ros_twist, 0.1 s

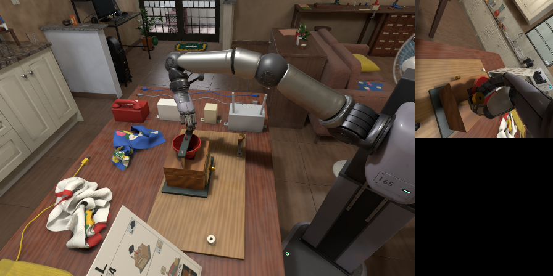R 336 -562 1061, 0 0 -100, 49 87 0, 25, tips 13 20 104, 20 58 106, 5 58 105, -8 34 55. Base. Camera 713 -104 1501, -54 -54 -65, -70 72 -1

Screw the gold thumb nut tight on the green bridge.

twist: {linear: {x: -0.001, y: -0.004, z: 0.000}, angular: {x: 0.00, y: 0.00, z: -0.32}}
gripper: {position: 0.019}
thumb: {thumb_x: 0.000, thumb_y: -0.012, thumb_z: 0.000}
index: {index_x: 0.000, index_y: 0.000, index_z: 0.000}
middle: {middle_x: 0.000, middle_y: -0.019, middle_z: 0.000}
ring: {ring_x: 0.000, ring_y: 0.000, ring_z: 0.000}
cmd_vel: {linear: {x: 0.000, y: 0.000}, angular: {z: 0.00}}
